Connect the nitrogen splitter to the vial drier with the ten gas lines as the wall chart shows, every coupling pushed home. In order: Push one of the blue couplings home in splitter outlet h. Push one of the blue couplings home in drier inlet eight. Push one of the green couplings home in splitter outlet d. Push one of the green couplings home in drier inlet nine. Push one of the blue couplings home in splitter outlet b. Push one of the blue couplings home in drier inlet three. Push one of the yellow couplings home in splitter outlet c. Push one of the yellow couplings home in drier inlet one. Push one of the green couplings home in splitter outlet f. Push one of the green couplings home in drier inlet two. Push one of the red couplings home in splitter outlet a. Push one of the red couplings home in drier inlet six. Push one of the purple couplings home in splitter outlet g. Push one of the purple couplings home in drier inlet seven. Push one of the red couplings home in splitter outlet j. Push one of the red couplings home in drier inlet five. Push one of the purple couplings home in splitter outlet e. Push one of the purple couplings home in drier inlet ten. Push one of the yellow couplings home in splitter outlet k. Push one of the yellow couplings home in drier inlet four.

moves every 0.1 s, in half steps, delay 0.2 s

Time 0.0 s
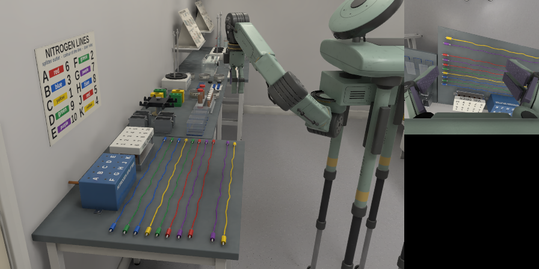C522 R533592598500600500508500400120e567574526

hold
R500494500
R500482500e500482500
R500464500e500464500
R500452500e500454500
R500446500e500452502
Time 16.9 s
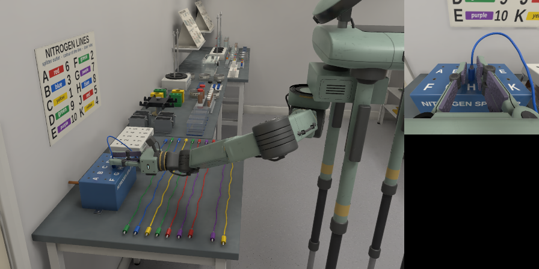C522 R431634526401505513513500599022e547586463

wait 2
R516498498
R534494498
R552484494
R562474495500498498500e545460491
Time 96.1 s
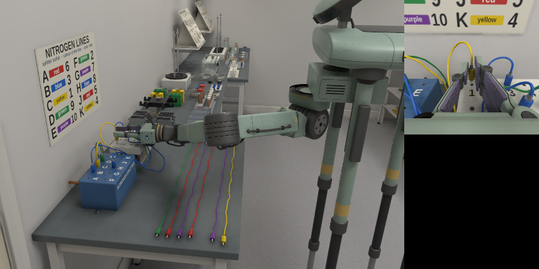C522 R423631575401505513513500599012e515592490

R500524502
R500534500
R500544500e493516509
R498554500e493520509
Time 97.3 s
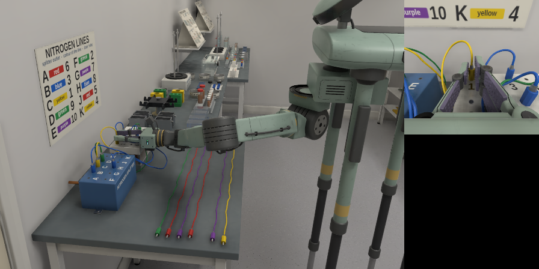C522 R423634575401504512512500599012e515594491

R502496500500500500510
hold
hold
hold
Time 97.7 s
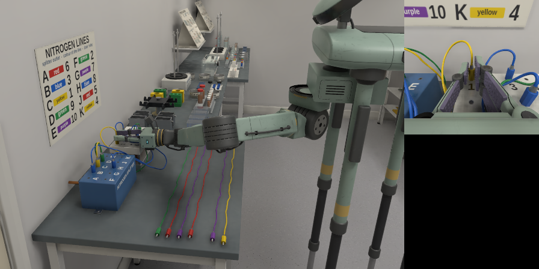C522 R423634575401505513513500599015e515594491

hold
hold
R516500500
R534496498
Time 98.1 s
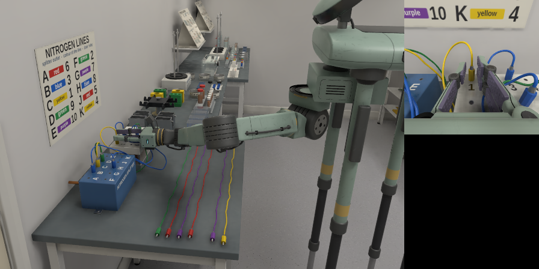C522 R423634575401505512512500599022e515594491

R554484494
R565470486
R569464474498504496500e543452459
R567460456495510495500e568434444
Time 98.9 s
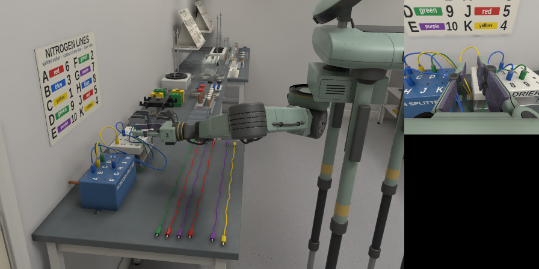C522 R446623560403512523523502597022e539578471

R532492381492532481500
R532496379492530481500
R533494375492532481500
R533496375489532479500
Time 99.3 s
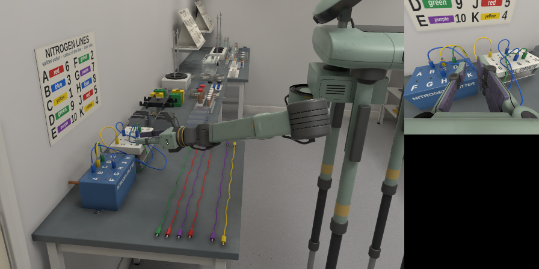C522 R453622535414527542545503589022e573571459

R532498379487532479500
R529500388485532480500
R525504402481532480500
R522508419474532481500
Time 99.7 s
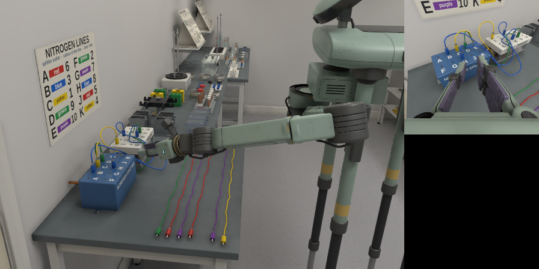C522 R460621510430543557565503576022e588573456

R517514438468532482500e468486506
R512518450464530482500e460498503
R511522454462532482500e456504501
R511522454460532483500e452506502
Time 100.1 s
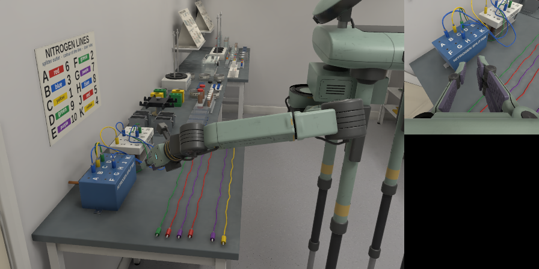C522 R464624496451564559581508558022e583571457

R511522454460532483500e452500506
R511520456460532483500e451500508
R511520456460532483500e451502508
R509520457460530485500e455504507
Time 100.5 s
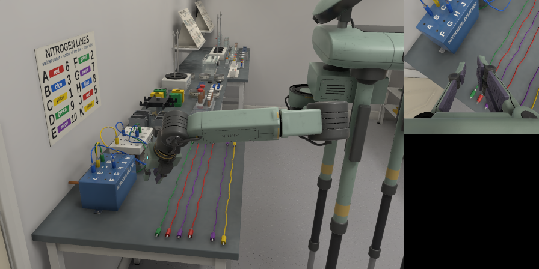C522 R467628486473584547593511534022e574572458

R509520455460532485500e455498511
R509522457460532483500e457502511
R509528461462530484500e463506509
R506538467464526488500e473502507
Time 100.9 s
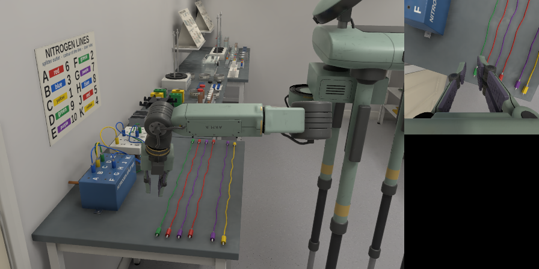C522 R469632476491597525599506509022e565573460

R505552475467522492500
R502562486471518495500
R501560494480512498500
R500550498484510502500
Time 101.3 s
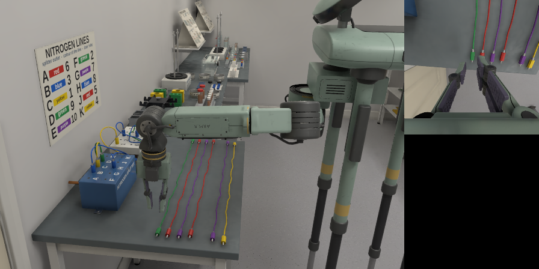C522 R470643471500600502600500492022e560574461

R498528500
hold
hold
hold
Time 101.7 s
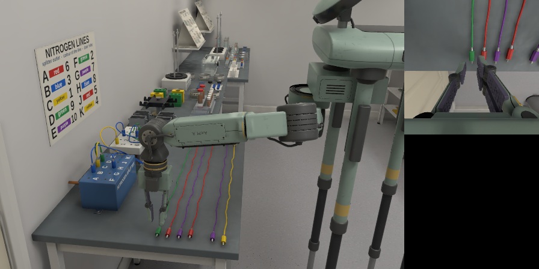C522 R470650471499600495599500487022e559575461

R503528522500504500500
R505554540500510500500
R504558532
R501544510
R500528500500500500500
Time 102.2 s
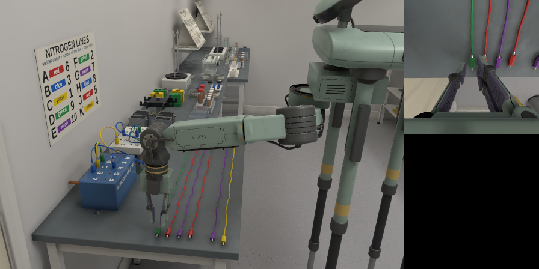C522 R471657476499600495599500483022e558578461

R500516500
R500506500
R500504500500500500478
hold
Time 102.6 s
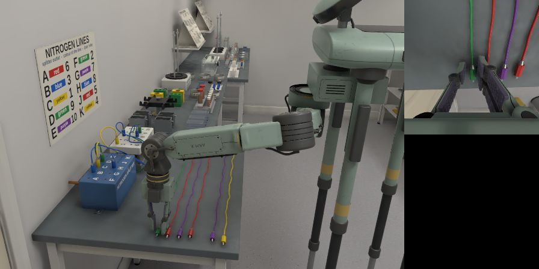C522 R471662476499600495599500483022e557580460

hold
hold
hold
hold
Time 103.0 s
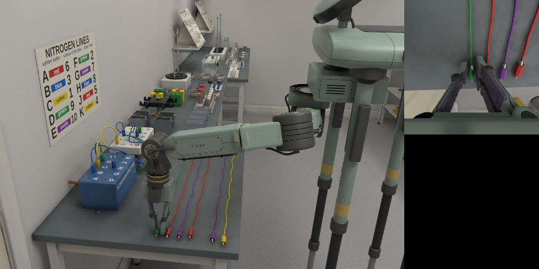C522 R471662476499600495599500483013e557580460

hold
hold
hold
hold
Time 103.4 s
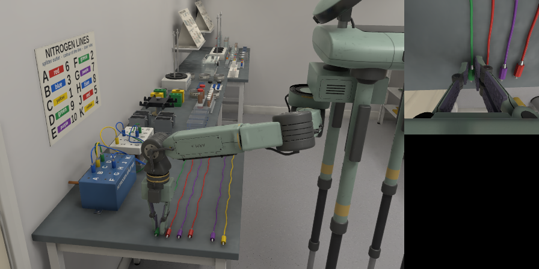C522 R471662476499600495599500483012e557580460

R498484500502498500500
R496464500506492499500
R494440501512484501500
R492424503518478500500
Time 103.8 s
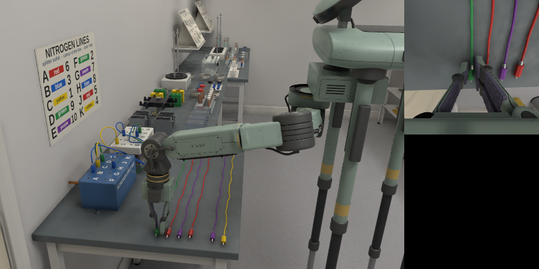C522 R471660476499600496599500484012e558579460

R489416507527470503500
R484422514533466504500
R480436520537468510500
R477448527540472513500
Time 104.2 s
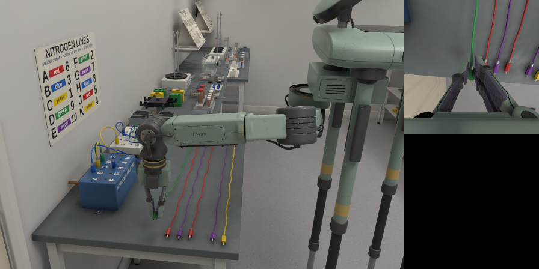C522 R469644477497599511600502503012e560576460

R476454531543474519500
R472458536545476521500
R472460536545476523500
R474460537545476523500
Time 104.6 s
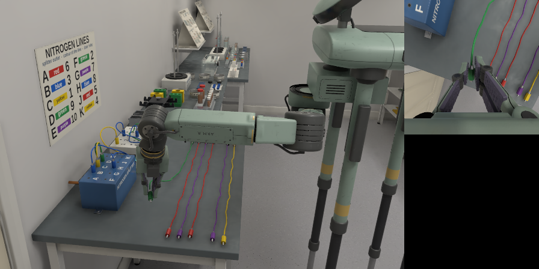C522 R464632483482591538596508525012e565582457

R474460535543476523500
R474460533543476521500
R474460533543476521500e535550490
R474460535543476521500
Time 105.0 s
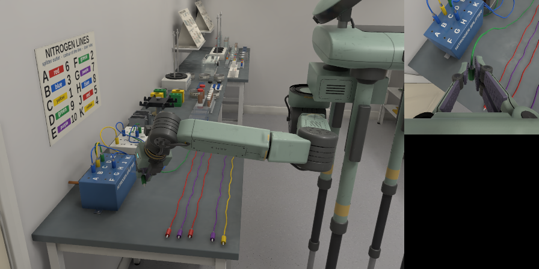C522 R458623491461570559589512545012e572593453

R474458533543476523500
R472458534543476523500
R465466530539474524500
R453474530537470524500
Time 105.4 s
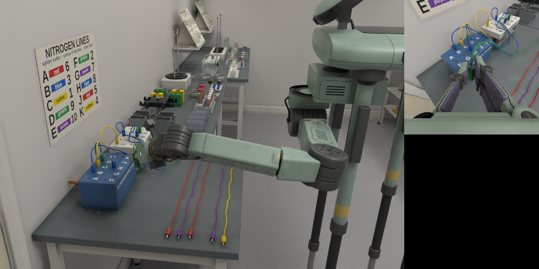C522 R452615498441543568577507563012e578605452

R437486526529466525500
R422498523523460523500
R424512521517454520500
R436526518510452515500
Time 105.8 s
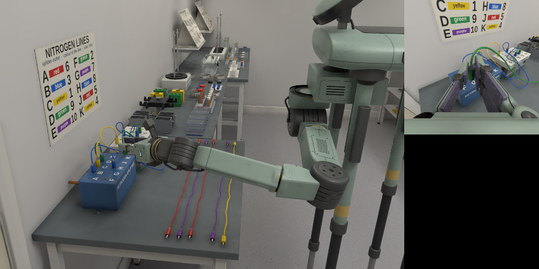C522 R441610504421515560560501580012e577615453

R459540509503454510500e455354507
R478552501500454504500e442356521
R493562491498460498500e447406525
R497562492498470496500e454456520
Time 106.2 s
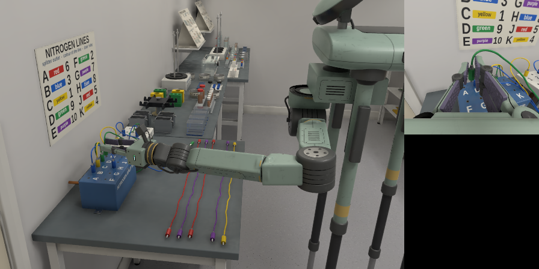C522 R429616508405503531531499595012e568592455

R498552496498482496500e469496510
R500542500e484514502
R500526500
R500508500
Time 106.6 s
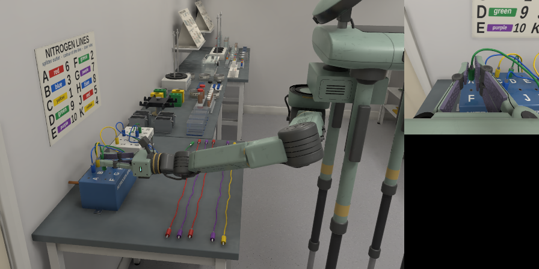C522 R429628506401505513513500599012e561589457

hold
hold
R500506500
R498512500
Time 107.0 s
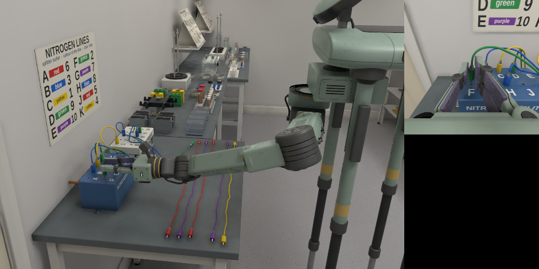C522 R429630507401505512512500599012e561589457

R498518500
R500520500
R500522500
R500532500
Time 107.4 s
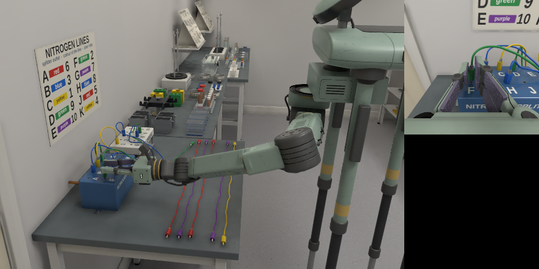C522 R429632507401505513513500599012e560592457

R500544500
R498552500
R498548500
R498544500
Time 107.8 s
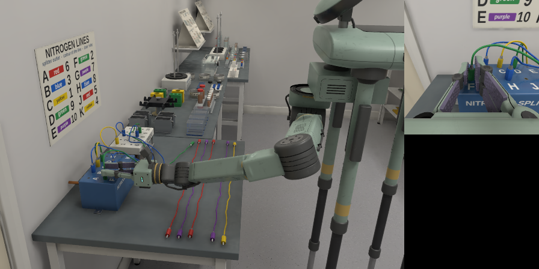C522 R429634507401501512512501599012e560598456

R498526500
R498508500
R498502500
R500498500
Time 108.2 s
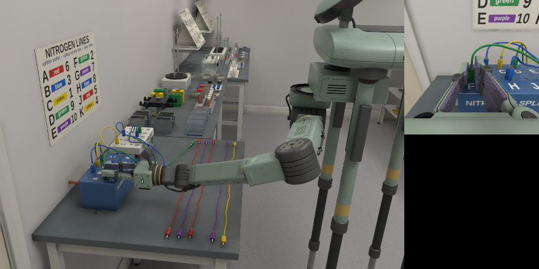C522 R429634506401502512512500599012e560596456

R500498500
hold
hold
hold
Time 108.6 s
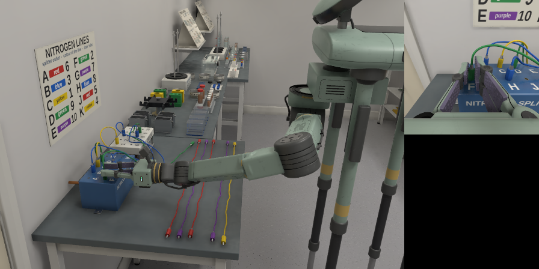C522 R429634506401505513513500599012e560594457

R500498500500500500510
hold
hold
hold
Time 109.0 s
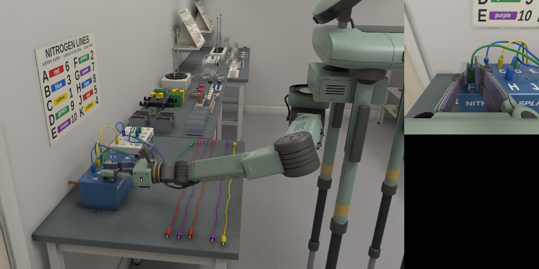C522 R429634507401505513513500599016e560594457

hold
hold
R516498498
R534494496
R556482495
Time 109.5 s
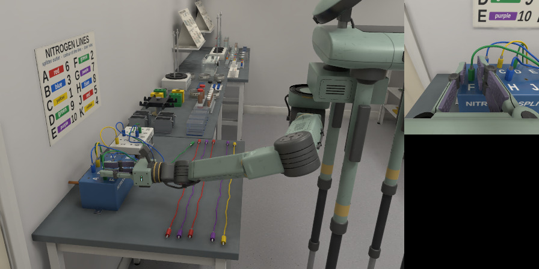C522 R429634507401505513513500599022e561593456

R568472496500498498500
R571462506502494496500
R565458522505486491500
R554466548508476483500e491416523
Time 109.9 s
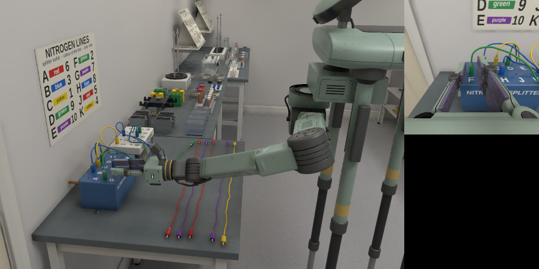C522 R441629505401506511511500599022e572585455

R545476569509468477500e455444528
R536488584509462473500e419482526
R531496589511458471500e385512532
R531500593510458469500e361506553
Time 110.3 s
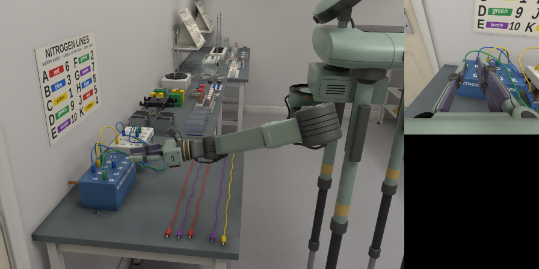C522 R452623516402518494493494600022e565574460

R531500593510458469500e352492578
R532496597510456469500
R532496599510456467500e363480619
R534496599512458466500e384482625
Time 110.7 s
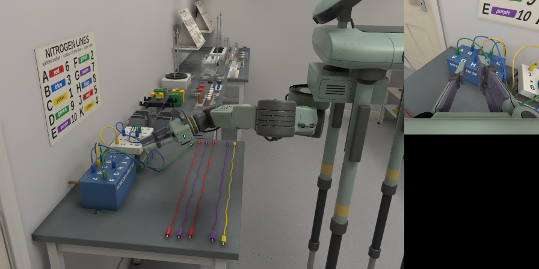C522 R459622535414540468462492592022e536573475

R534496601513460470500e402492623
R535502605517464472500e422488622
R535508609521468473500e447474613
R538514614525472475500e460480602
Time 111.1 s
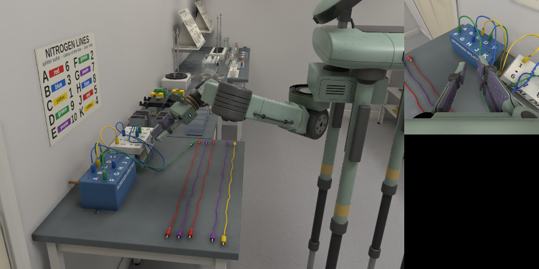C522 R466621555438561450435496576022e515570500

R539520620531478476500e460510589
R538524618534480478500e471508576
R536526619534480478500e478506571
R536524619534482480500e478520567
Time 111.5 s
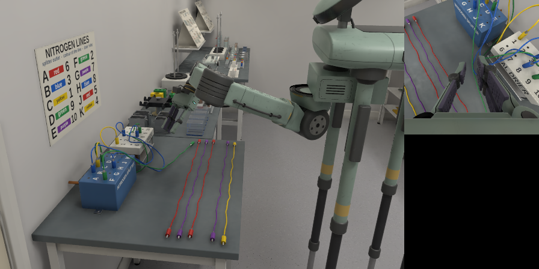C522 R475625580461580454421497562022e508569520

R537524620534482480500e475536561
R537524620534482480500e477542559
R539528622536480480500e481544559
R533534605534482482500
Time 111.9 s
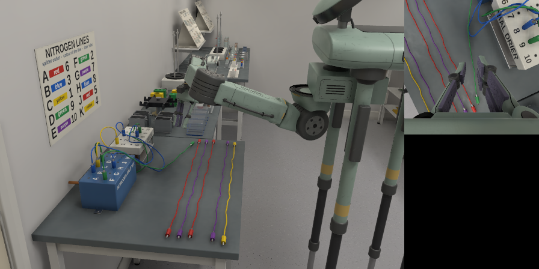C522 R483630605480593471413497548022e503575535

R527540587532484484500
R518554562529486486500
R510564537525488489500e490554483
R504562516521490493500e494546466
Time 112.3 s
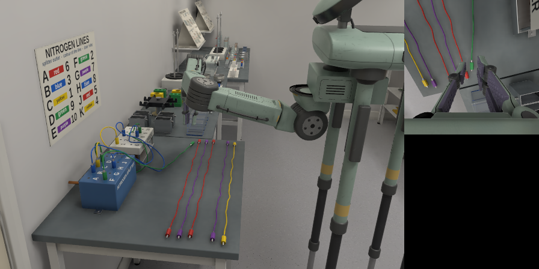C522 R490637627496600491407499536022e500586542

R500552504518492496500e496540466
R498530500
hold
hold
